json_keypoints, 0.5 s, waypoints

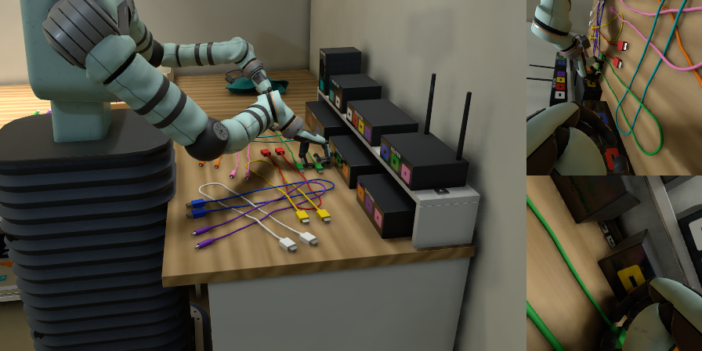R 541 -5 -1, 10 -29 -95, 99 0 11, 7, tips 14 26 89, 15 53 92, 5 36 63. L 486 330 72, 52 8 -85, -17 99 0, 7, tips 14 -25 90, 15 -54 91, 5 -36 63. Base. Camera 233 -1137 531, 13 90 -43, 99 -15 -2
{"right": {"points": [528.3, 29.7, 113.1, 527.4, -4.9, -2.6, 553.9, -4.9, 0.3], "thumb": [13.9, 25.6, 89.3], "index": [14.6, 53.1, 92.1], "middle": [5.0, 36.4, 62.7]}, "left": {"points": [422.9, 320.0, 174.0, 483.3, 343.6, 72.2, 487.9, 316.7, 72.3], "thumb": [14.4, -25.3, 90.3], "index": [15.0, -54.0, 91.5], "middle": [4.8, -36.3, 62.7]}, "base": [0.0, 0.0, 0.000]}

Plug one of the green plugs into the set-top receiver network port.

{"right": {"points": [530.3, 28.9, 108.5, 532.0, -6.0, -6.8, 551.9, -6.0, -4.7], "thumb": [14.9, 29.7, 91.1], "index": [15.5, 43.5, 91.4], "middle": [4.9, 36.5, 63.1]}, "left": {"points": [424.4, 320.0, 173.5, 484.6, 343.7, 71.5, 489.2, 316.6, 71.6], "thumb": [14.5, -25.3, 90.3], "index": [14.9, -54.2, 91.5], "middle": [4.8, -36.4, 62.8]}}
